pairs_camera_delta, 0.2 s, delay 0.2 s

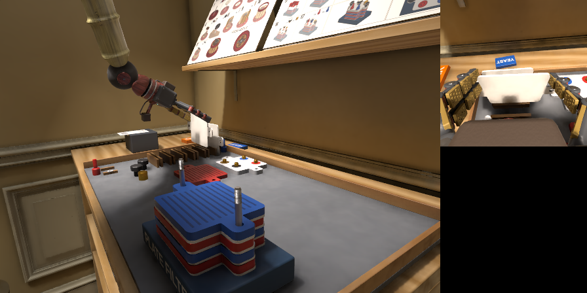R -72 -100 911, 73 37 57, 53 20 -82, 119. Camera 252, -4 -97 -23

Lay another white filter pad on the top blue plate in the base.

position x=+20 y=-14 z=-104 rotation rx=+1.0 ry=-2.3 rz=+8.4 grip=-4
